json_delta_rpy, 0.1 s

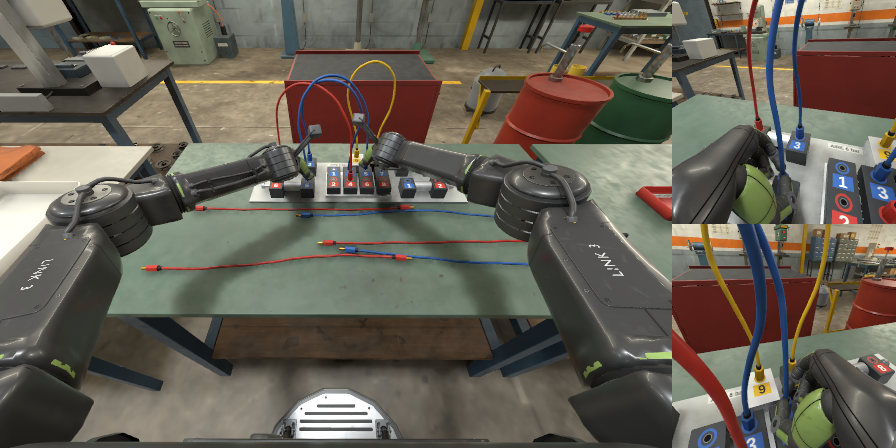R 755 -87 74, 38 43 -82, 82 -57 8, 0, tips 19 37 105, 19 59 108, 7 43 75, -10 40 66, -21 39 60. L 698 84 73, 37 -42 -83, -82 -57 -7, 0, tips 19 -36 105, 18 -58 107, 6 -44 74, -10 -40 66, -21 -39 60. Base. Head 0 49. Camera 100 1 527, 66 0 -75, 0 -100 0

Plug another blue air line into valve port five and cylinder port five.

{"right": {"position": {"x": -0.3, "y": -0.2, "z": -3.3}, "rotation": {"roll": -0.2, "pitch": 0.1, "yaw": -0.2}}, "left": {"position": {"x": 0.1, "y": -0.1, "z": -3.4}, "thumb": {"thumb_x": 0.3, "thumb_y": -3.9, "thumb_z": -2.3}, "index": {"index_x": 0.5, "index_y": 4.0, "index_z": -2.2}, "middle": {"middle_x": 0.0, "middle_y": 0.0, "middle_z": -1.6}, "little": {"little_x": 0.5, "little_y": 0.0, "little_z": -1.0}}}
